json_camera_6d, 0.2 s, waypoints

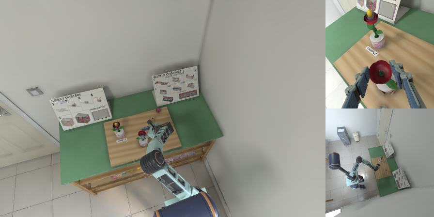R -151 184 1440, -65 20 73, 32 -80 50, 52. Camera 1522, 0 -53 -85
{"arm": {"position": [-0.151, 0.184, 1.440], "rotation": [-0.690, -0.561, -0.458, 0.318, -0.803, 0.504], "gripper": 0.052}}

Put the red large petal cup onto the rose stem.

{"arm": {"position": [-0.151, 0.184, 1.440], "rotation": [-0.687, -0.562, -0.461, 0.317, -0.802, 0.506], "gripper": 0.064}}
